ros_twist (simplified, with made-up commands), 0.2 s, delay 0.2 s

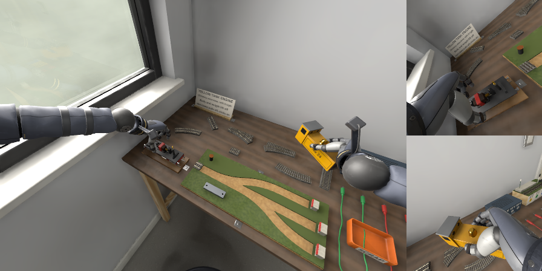R 503 -398 192, 74 20 -64, 26 -96 0, 41, tips 14 15 124, 20 70 126, 4 71 126, -12 71 122, -28 86 109. L 597 175 88, 0 0 -100, -85 53 0, 48, tips 15 -4 124, 15 -90 125, 6 -44 74, -10 -40 66, -21 -39 59. Base. Camera 131 0 614, 70 0 -72, 0 -100 0

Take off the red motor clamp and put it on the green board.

right_twist: {linear: {x: 0.000, y: 0.000, z: 0.000}, angular: {x: 0.00, y: 0.00, z: 0.00}}
right_gripper: {position: 0.026}
right_thumb: {thumb_x: 0.006, thumb_y: -0.005, thumb_z: 0.000}
right_index: {index_x: 0.000, index_y: 0.000, index_z: 0.000}
right_middle: {middle_x: 0.000, middle_y: 0.000, middle_z: 0.000}
right_ring: {ring_x: 0.000, ring_y: 0.000, ring_z: 0.000}
right_little: {little_x: 0.000, little_y: -0.010, little_z: 0.000}
left_twist: {linear: {x: -0.003, y: 0.001, z: -0.007}, angular: {x: 0.00, y: 0.00, z: 0.00}}
left_gripper: {position: 0.037}
left_thumb: {thumb_x: 0.000, thumb_y: -0.003, thumb_z: 0.001}
left_index: {index_x: 0.001, index_y: 0.009, index_z: 0.000}
left_middle: {middle_x: 0.000, middle_y: 0.000, middle_z: 0.000}
left_ring: {ring_x: 0.000, ring_y: 0.000, ring_z: 0.000}
left_little: {little_x: 0.000, little_y: 0.000, little_z: 0.000}
cmd_vel: {linear: {x: 0.000, y: 0.000}, angular: {z: 0.00}}
